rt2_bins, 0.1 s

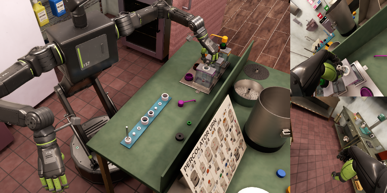R 541 -396 265, 1 0 -100, 93 -37 1, 50, tips 15 14 124, 21 79 125, 4 80 125, -12 80 122, -27 82 109. L 377 536 179, 1 2 -100, -97 -25 -2, 14, tips 16 -31 124, 23 -60 125, 6 -60 125, -11 -43 56, -22 -42 51. Base. Camera 1016 -423 1066, -54 43 -73, 63 78 -1

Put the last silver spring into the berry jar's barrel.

0 128 128 128 128 128 128 121 128 128 128 128 128 128 128 128 128 128 128 128 128 128 128 128 128 127 128 128 128 255 128 128 128 128 128 128 128 128 128 128 128 128 128 128 128 128 128 128
